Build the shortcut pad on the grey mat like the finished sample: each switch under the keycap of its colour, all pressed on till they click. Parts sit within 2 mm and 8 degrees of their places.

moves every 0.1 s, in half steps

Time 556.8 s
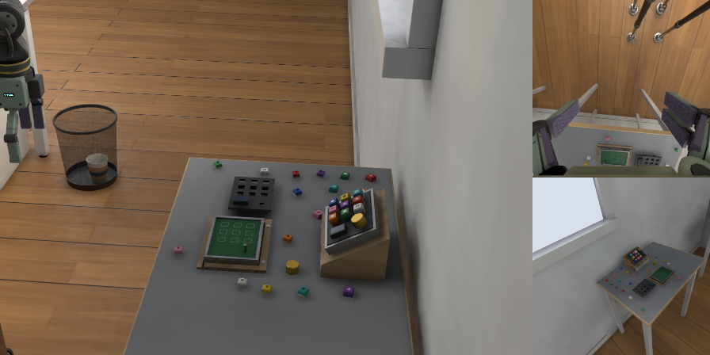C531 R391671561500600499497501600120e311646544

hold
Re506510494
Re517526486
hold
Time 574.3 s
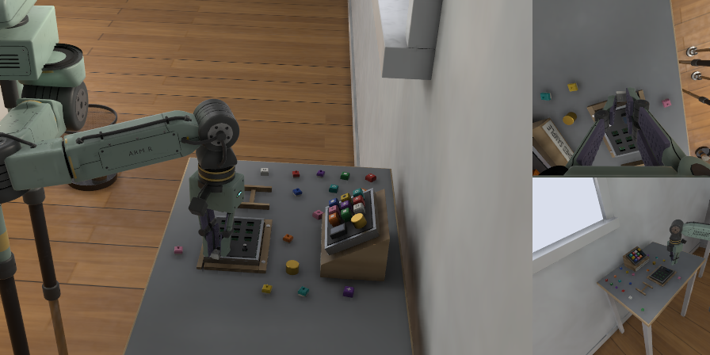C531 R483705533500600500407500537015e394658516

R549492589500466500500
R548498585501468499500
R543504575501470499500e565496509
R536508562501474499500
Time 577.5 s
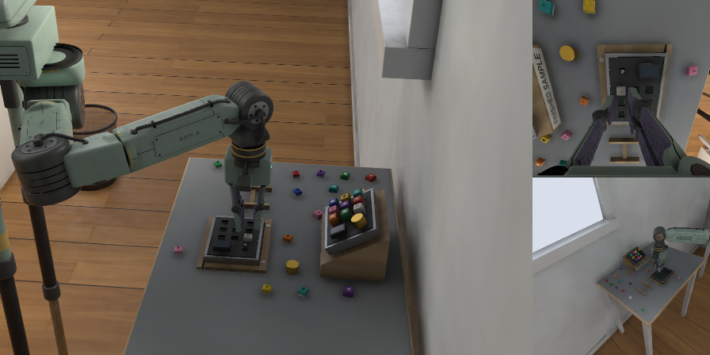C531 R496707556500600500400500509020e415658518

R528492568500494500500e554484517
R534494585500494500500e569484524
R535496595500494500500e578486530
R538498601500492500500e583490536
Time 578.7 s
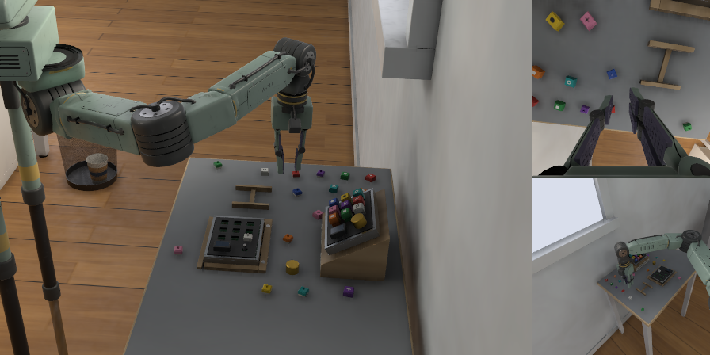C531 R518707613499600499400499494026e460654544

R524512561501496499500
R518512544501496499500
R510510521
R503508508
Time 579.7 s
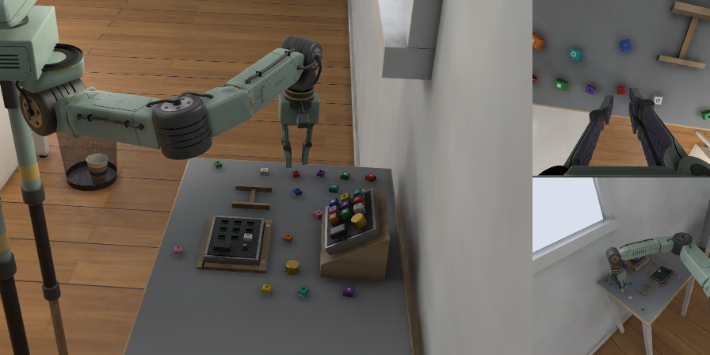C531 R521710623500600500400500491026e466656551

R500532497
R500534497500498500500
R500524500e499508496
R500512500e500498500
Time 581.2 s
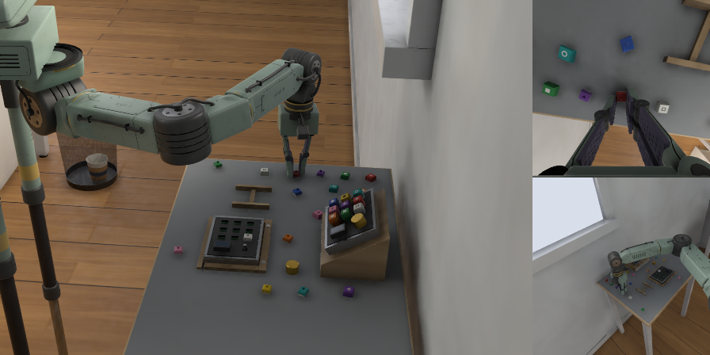C531 R521717622500600500401500489015e466658551

hold
hold
hold
hold
R500490500
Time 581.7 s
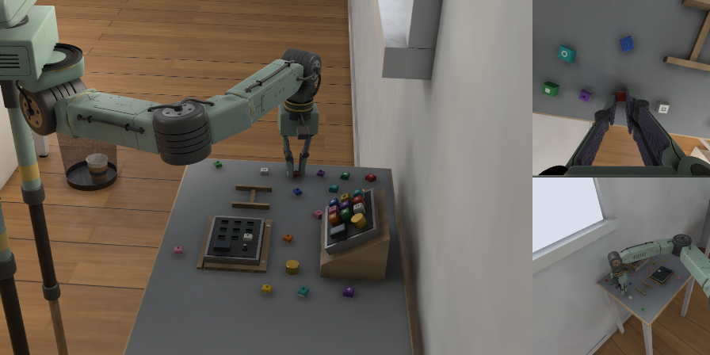C531 R521717622500600500401500489015e466658551

R500474500
R496464490
R487466470500502500500
R478468443500506500500
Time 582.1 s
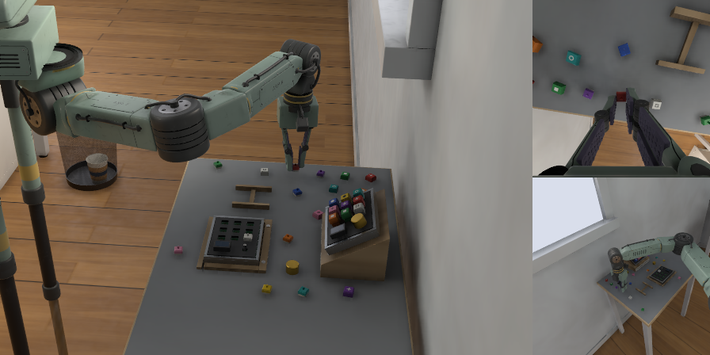C531 R520711620500600500401500490015e464656549

R466472421500508500500e444484443
R459474405500508500500e430484435
R457478399500508503500e424490435
R457484394500510503500e418494437
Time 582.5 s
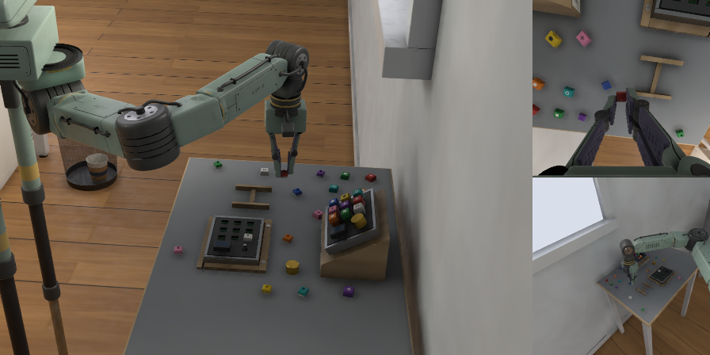C531 R513705602501600500400501495015e451653536

R458490395500510503500
R457494397499508501500
R455496395499508501500e413508451
R458502398500508500500e415506460
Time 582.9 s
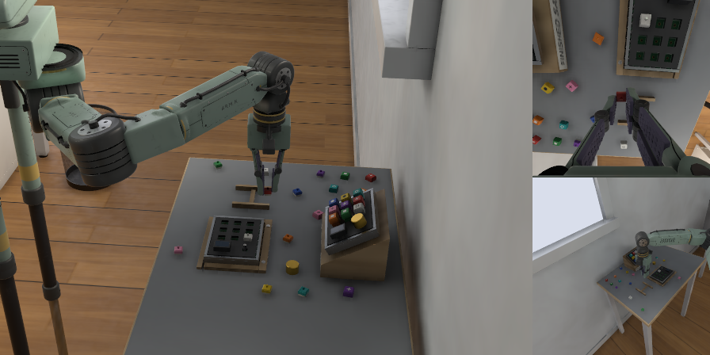C531 R504704580500600500400500502015e433654525

R459506402500508500500e418510466
R465510416499508501500e432512474
R475510440499506501500e453508484
R485510462
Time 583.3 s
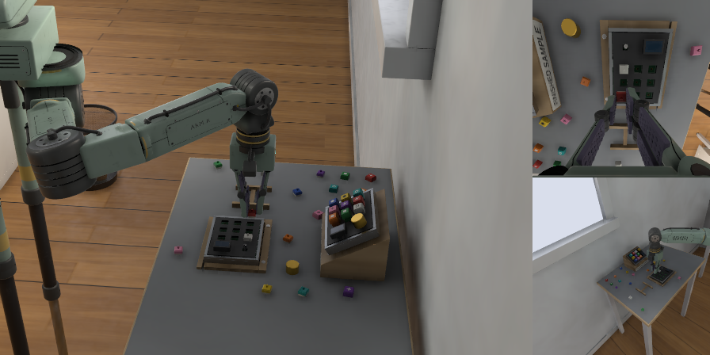C531 R497705563500600500400500507015e419657519

R493508484
hold
R501502501
hold
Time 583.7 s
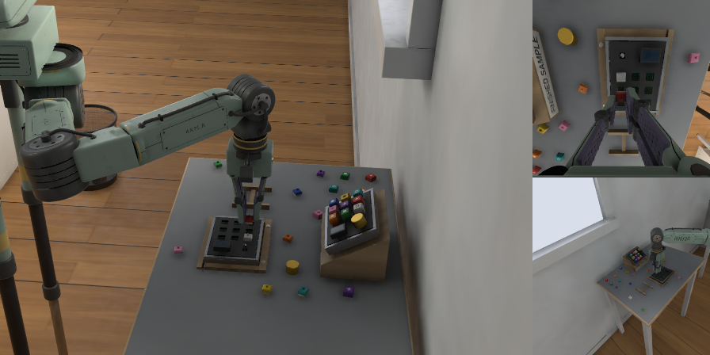C531 R496706561500600500400500508015e417657519

hold
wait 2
R500516500
R499532499
R499532499
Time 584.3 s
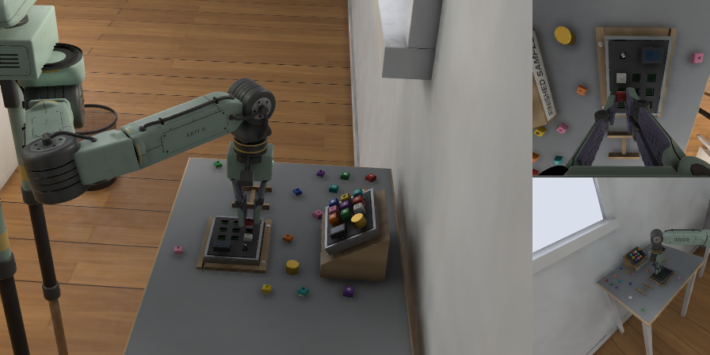C531 R496710561500600500400500508015e417659518

R500518500
R500510500
R500512500
R500516500500502500500
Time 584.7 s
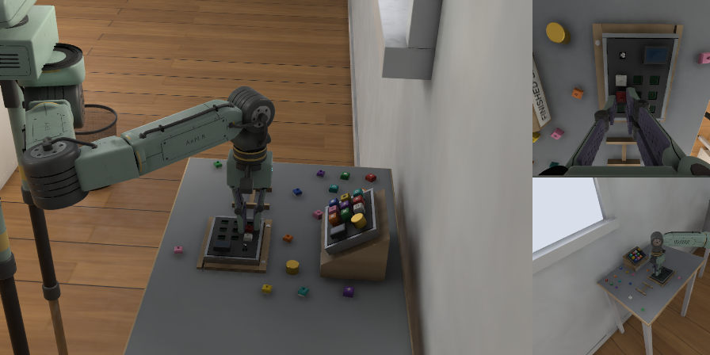C531 R496713561500600500400500507015e417661518

R500516500
R500510500
R500504500501500501510
R500500500501500501505
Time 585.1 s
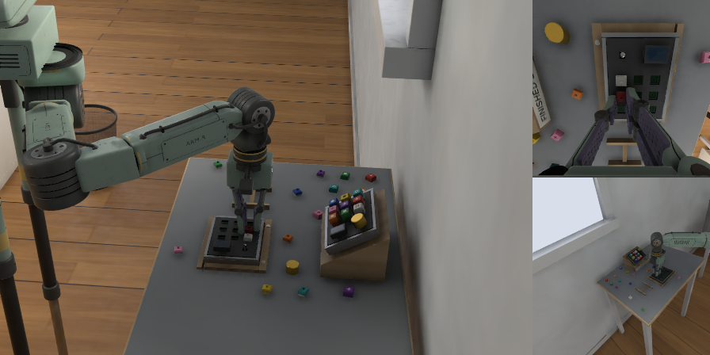C531 R496713561500600500400500508015e417661518

hold
hold
hold
hold
R500476500e500480503
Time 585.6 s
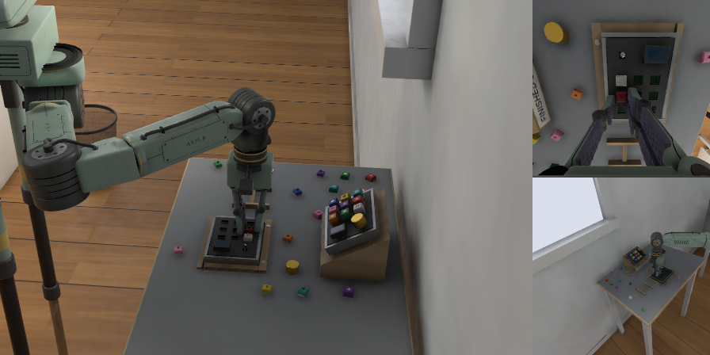C531 R496713561500600500400500508020e417661518

R501454496e499468504
R510456482499504499500
R523478463500510500506
R537492441500518500500
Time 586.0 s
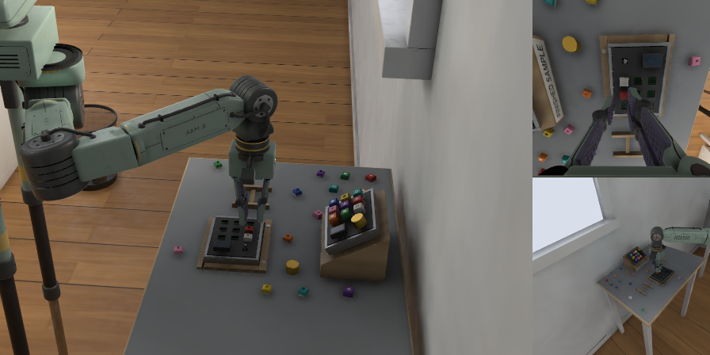C531 R498706558500600500401500511021e417657519

R548494424500522500500
R553498414500526500500e520496506
R556502411500526500500e525494509
R556506411499526499500e532500510
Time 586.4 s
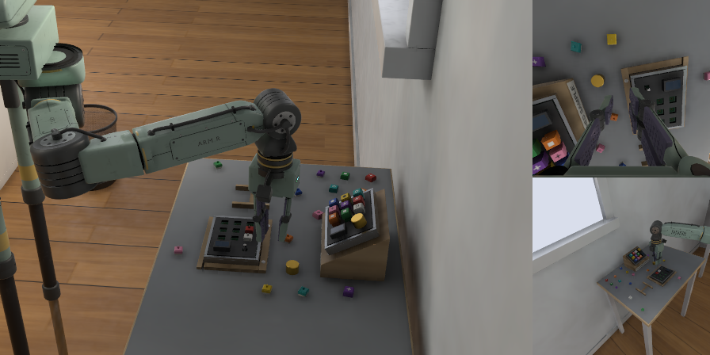C531 R509705541499600501404499528026e422657520

R554510413499526499500e537506511
R550514420499524499500e534506511
R546516427499522499500
R536518445496516499500
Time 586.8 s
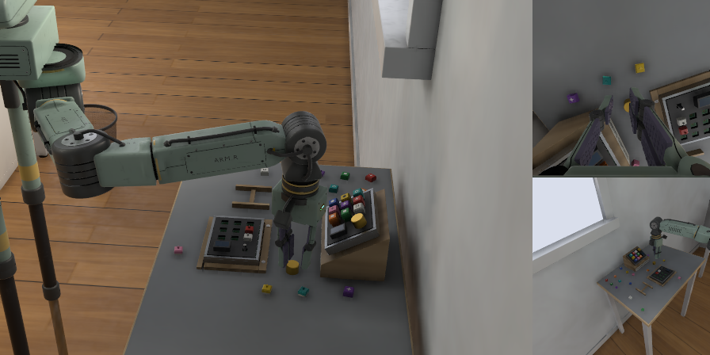C531 R519707524499600501410499544026e429658523

R526516463496512499500
R513512482
R504508493
hold
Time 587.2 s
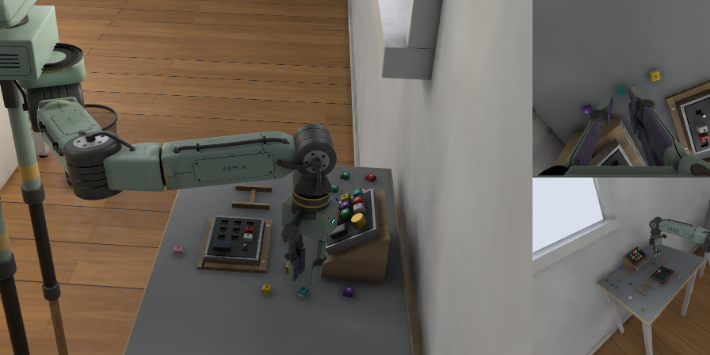C531 R522710519500600500413500549026e432660524

hold
hold
R500500500
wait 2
R500516500501498499500
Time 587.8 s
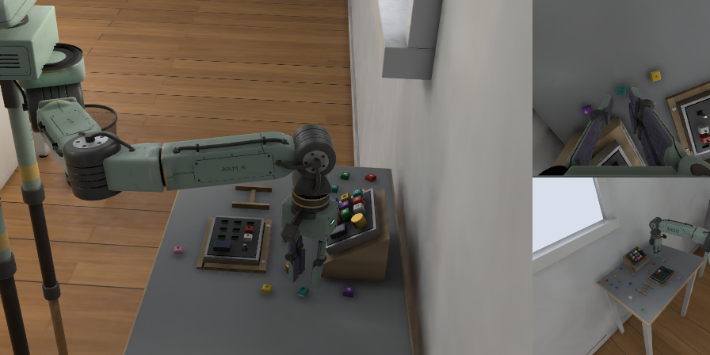C531 R522710520500600499413500549026e432660524

R500532500
R499536499500498500500
R500524500
R500512500
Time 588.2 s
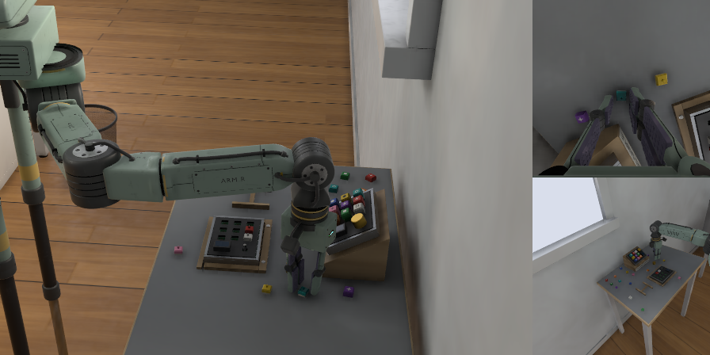C531 R522716520500600500412500548026e432663523

R500506500
hold
hold
R500498500500500500483
hold
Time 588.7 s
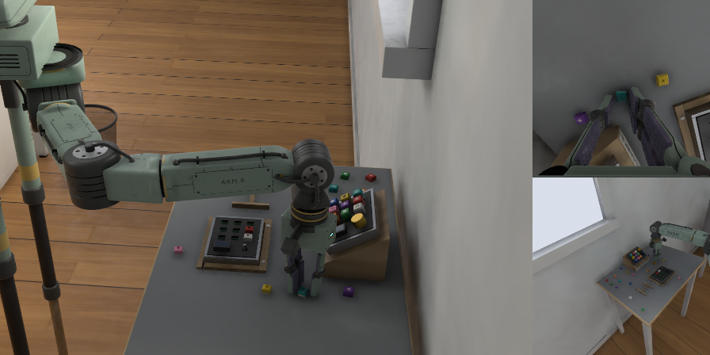C531 R522717520500600500412500548025e432664523

hold
hold
hold
hold
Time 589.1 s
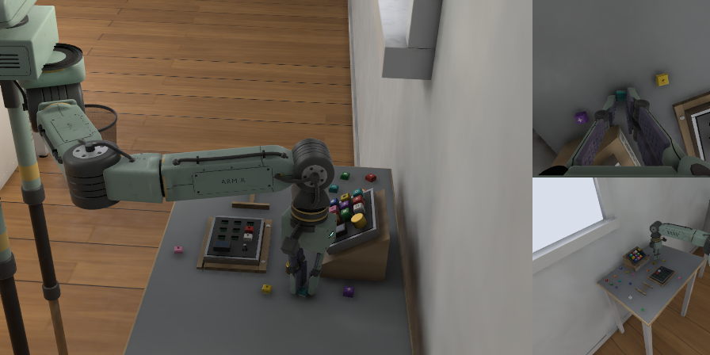C531 R522717520500600500412500548015e432664523

hold
hold
R500498500
R500484500e501486501
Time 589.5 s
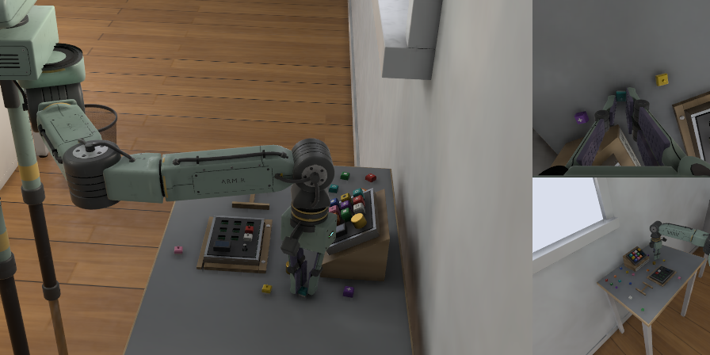C531 R522716520500600500412500548015e432664523

R497468503e499478501
R490460518500494500500e492474500
R480464539501488501500
R467466563501482501500
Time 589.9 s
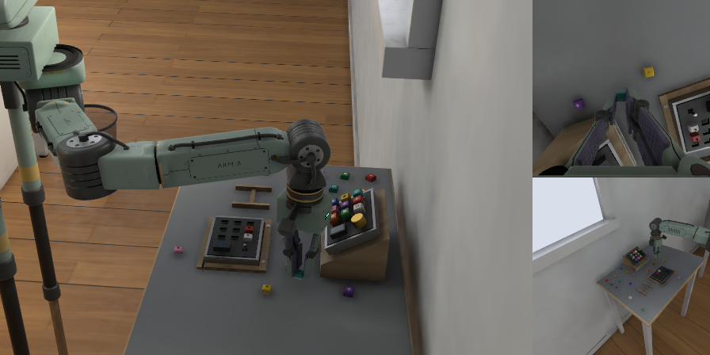C531 R519709525500600500410500543015e430659523

R456470583500480500500
R449476596500476500500e463484489
R447482600501476501500e472488491
R447488603503476503500e480492494
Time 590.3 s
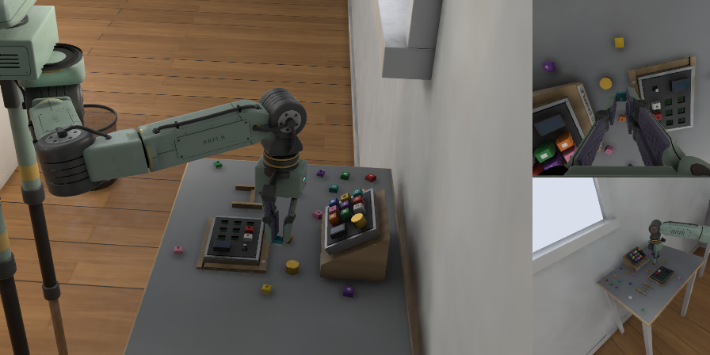C531 R509704544501600499404501528015e423656520

R447496603503476503500e484498496
R449502599501476501500e489498497
R453506592501478501500e496502499
R463510571501482501500e499502499
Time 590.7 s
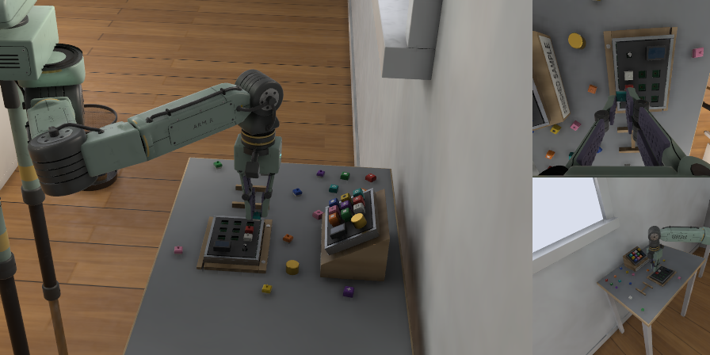C531 R499705563500600499401501512015e420655520

R476512549501488501500
R489510525501494501500
R496508510
hold
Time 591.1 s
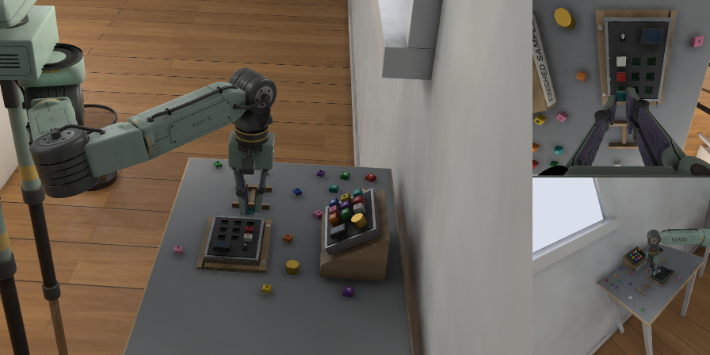C531 R496706568500600500400500508015e421656520

hold
hold
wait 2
R500516500
R500532500
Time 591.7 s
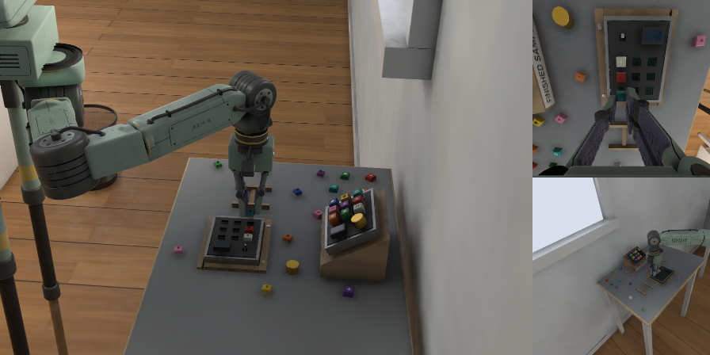C531 R496708568500600500400500508015e421657520

R500530500
R500518500
R500510500
R500512500
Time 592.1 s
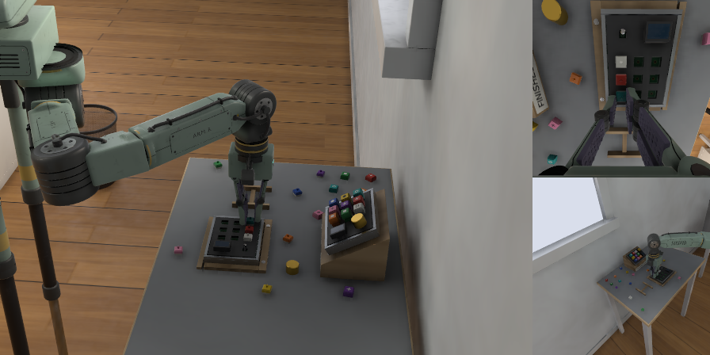C531 R497712568500600500400500508015e421660519

R500516500
R500516500
R500510500
R500502500501500501510
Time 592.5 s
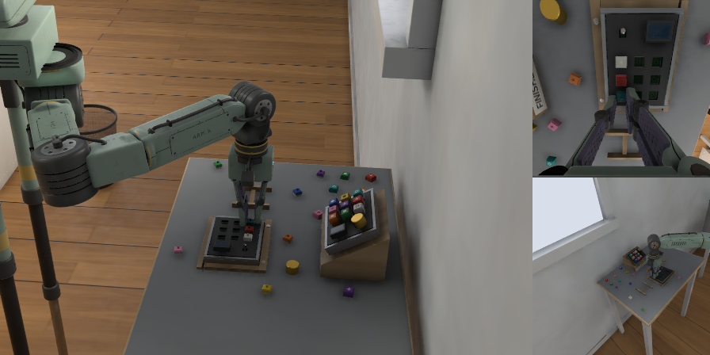C531 R497713568500600499400500508015e421660519

R500500500503500500505
hold
hold
hold
hold
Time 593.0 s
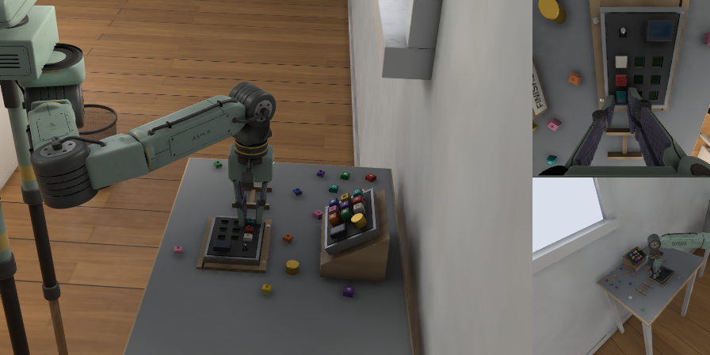C531 R497713568500600500400500508020e420661519

R500476500e500480503
R501454499500502500500
R517458492499512501500
R533482487500522500506
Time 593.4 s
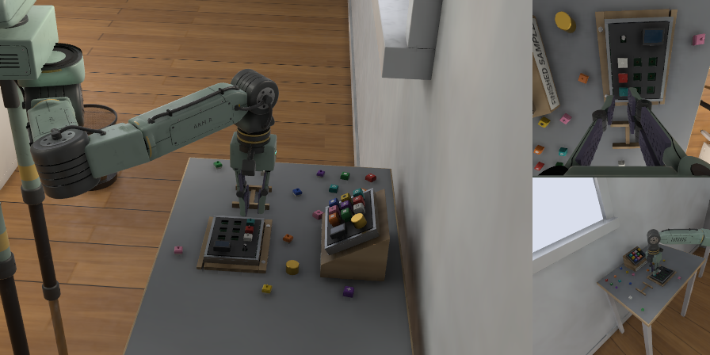C531 R499706567500600500401500513020e421657520

R548500480500530500500
R557504478500534500500
R558508476500536500500e538494516
R557512478500534500500e535494516
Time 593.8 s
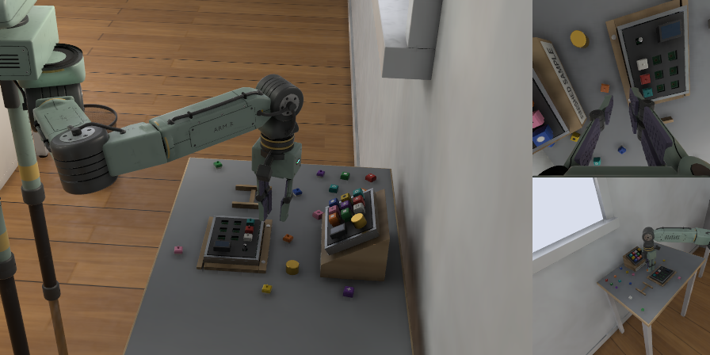C531 R510707563499600501407499537026e428656522

R548514480499530499500
R538516485499526499500
R520514492
R508508497
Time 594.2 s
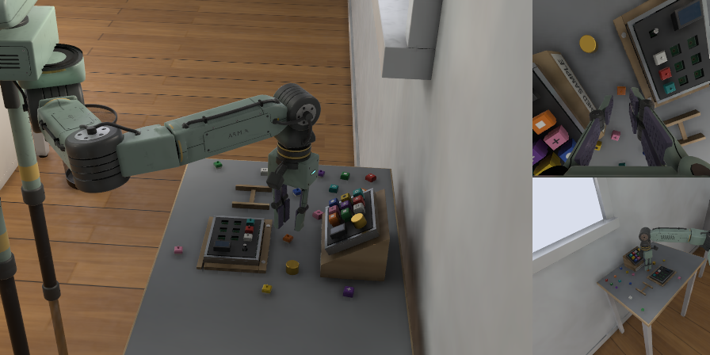C531 R516710560500600500413499550026e433657525

hold
hold
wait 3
R500518500
R500532500
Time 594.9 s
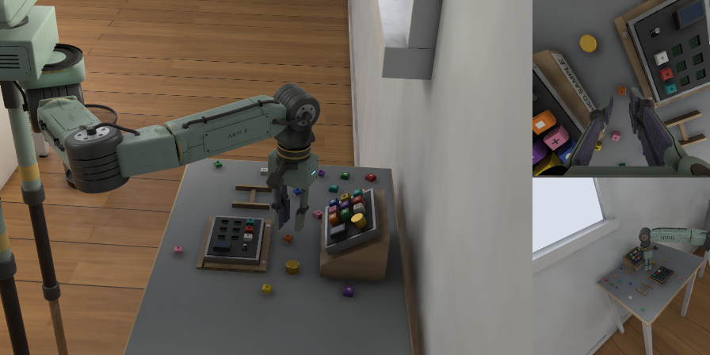C531 R516711560500600500413500549026e433657524

R497536500
R499522499500502500500
R500512500
R501506501
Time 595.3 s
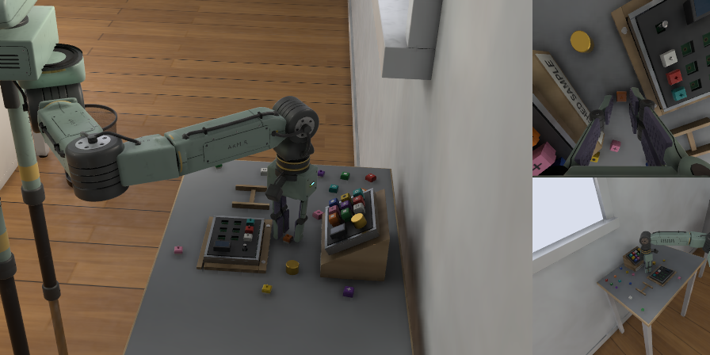C531 R516716560500600500413500550026e433661524

hold
hold
R500500500500500500483
hold
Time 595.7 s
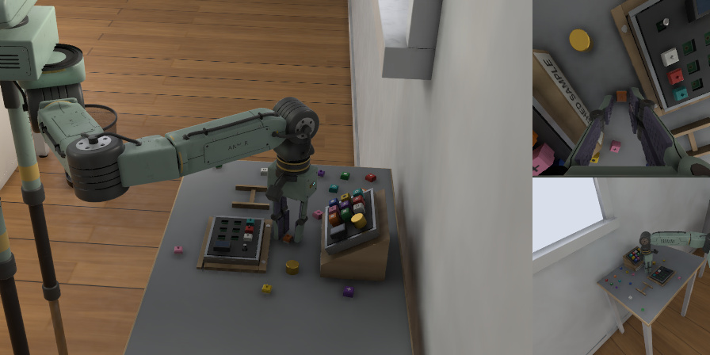C531 R516717560500600500413500550024e433661524

hold
hold
hold
hold
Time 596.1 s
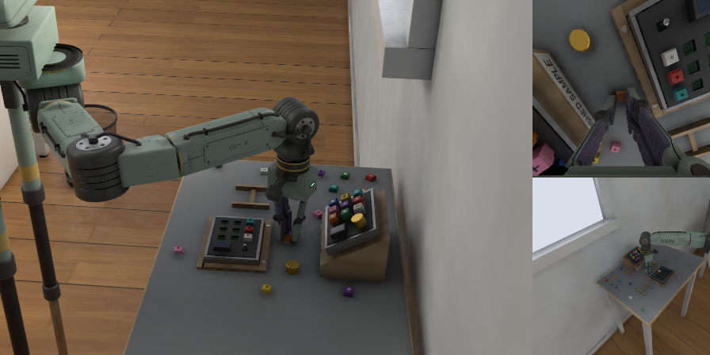C531 R516717560500600500413500550015e433661524

hold
hold
R500490500
R500474500e500480503
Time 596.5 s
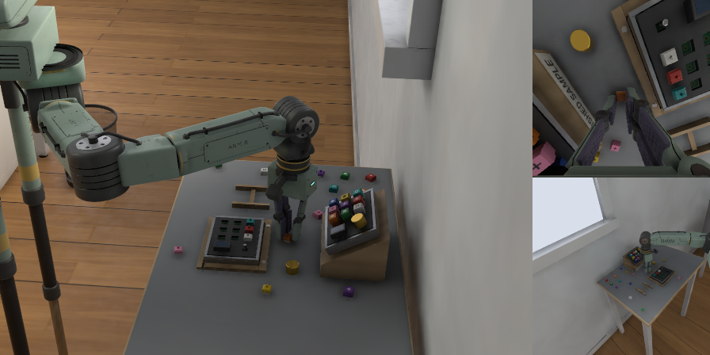C531 R516716560500600500413500550015e433661524

R490462499500496500500
R477462497500488500500
R456464496500480500500
R436468493500474500500
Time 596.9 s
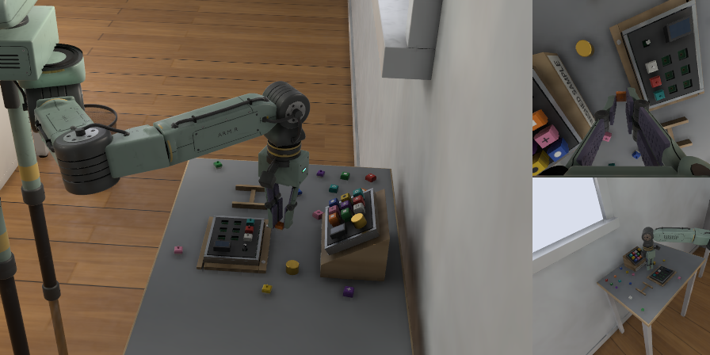C531 R510708559501600500409501541015e429657523

R419472490500470500500e428492476
R410482488501468501500e421494477
R410490488500468503500e421500480
R414498490500468503500e424510483
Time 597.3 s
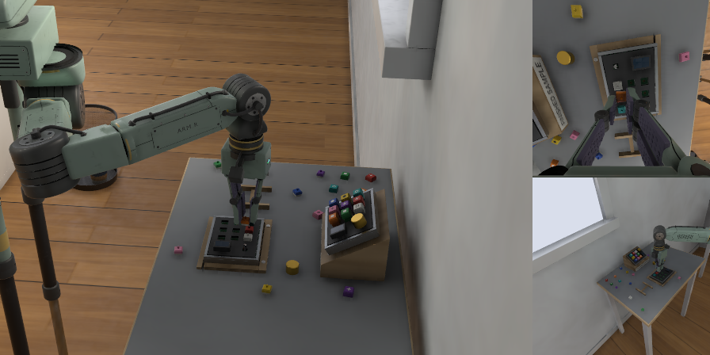C531 R492704557501600499402501520015e413656518

R428504493501474501500e434514487
R446510494501482501500e449514491
R470510496501488501500
R487508499
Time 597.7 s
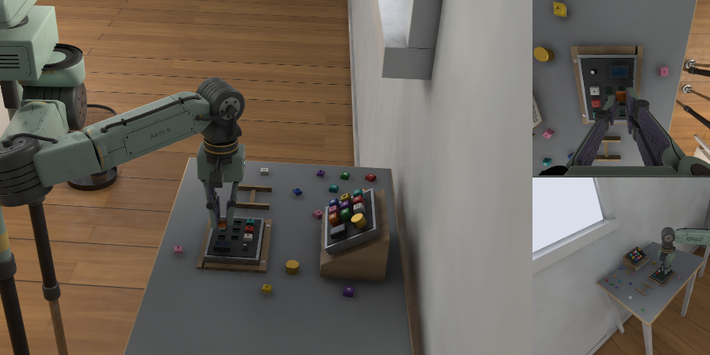C531 R483706556500600500400500508015e402658516

R497506500
hold
hold
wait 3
R500516500500502500500
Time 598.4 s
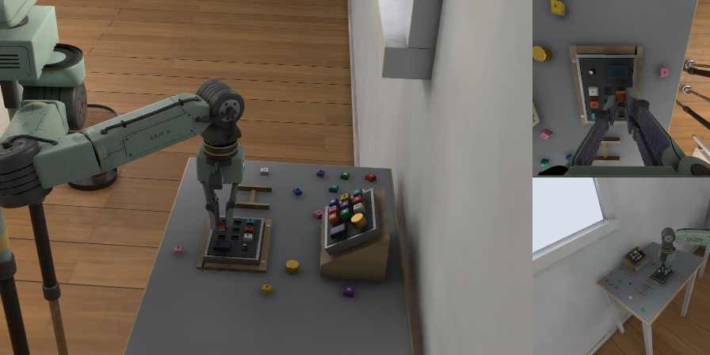C531 R483707556500600500400500508015e402659516

R500530500500504500500
R500530500
R500518500
R500512500
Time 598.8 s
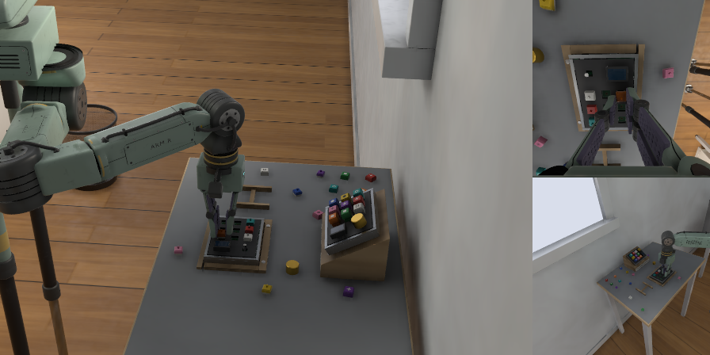C531 R483712556500600500400500509015e402662516

R500512500
R500516500
R500516500
R500510500
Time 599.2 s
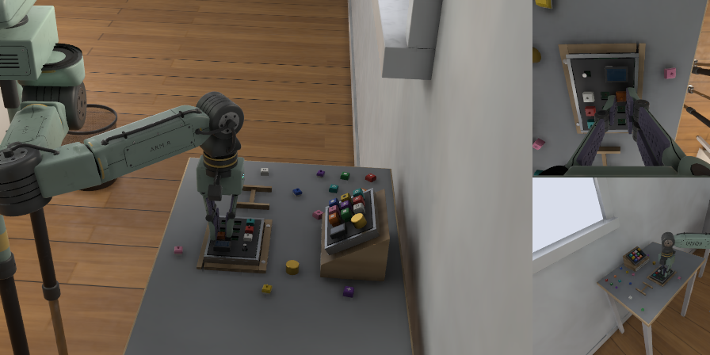C531 R482713556500600500400500510015e402663515

R501500499500500500510e497494500
R500500500500500500505e499490501
Re497496500
R500498500
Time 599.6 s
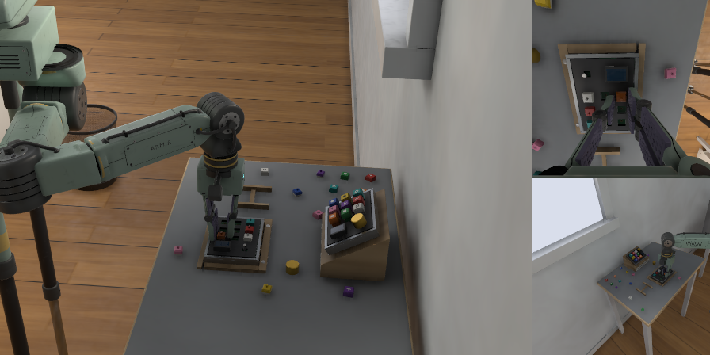C531 R482713556500600500400500510020e402662516

hold
hold
hold
R500476500
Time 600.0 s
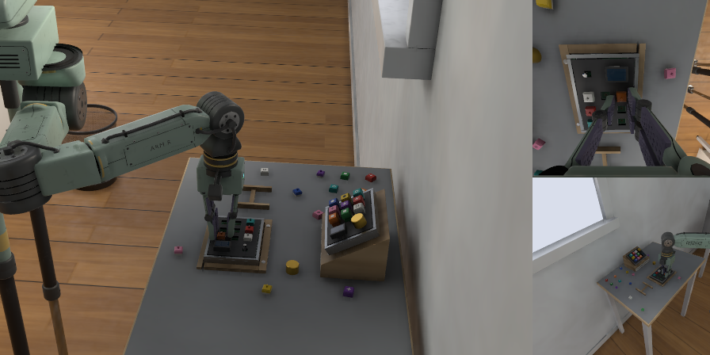C531 R483713556500600500400500510020e402662516

R496456499
R475460491500496500500
R449484483500490500506e445498498
R425502476500484500500e414510498
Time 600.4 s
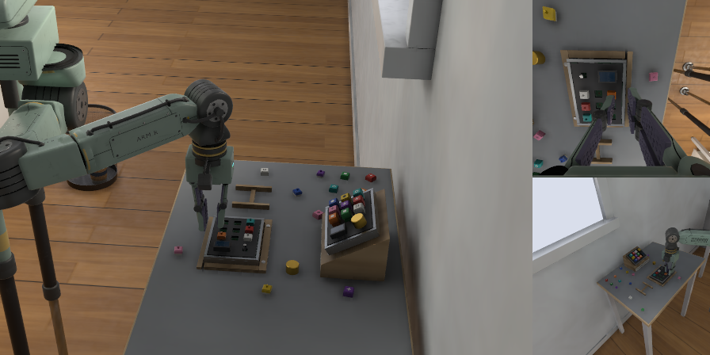C531 R476706554501600500400501505023e397659516

R414512473500482500500e404522502
R427516477501486501500e418524505
R448518484500490503500
R473514493500494503500
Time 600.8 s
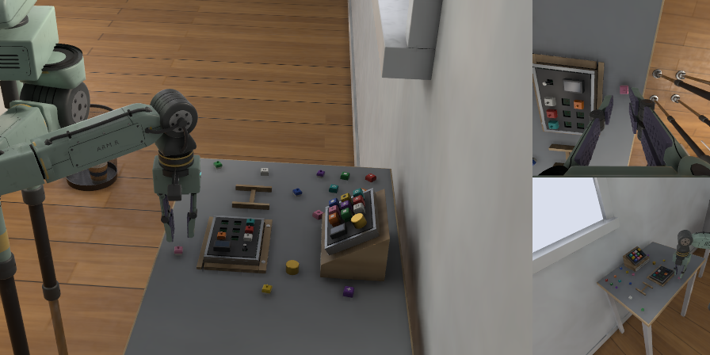C531 R462710549500600500400500496026e380664516

R492510497
hold
hold
hold
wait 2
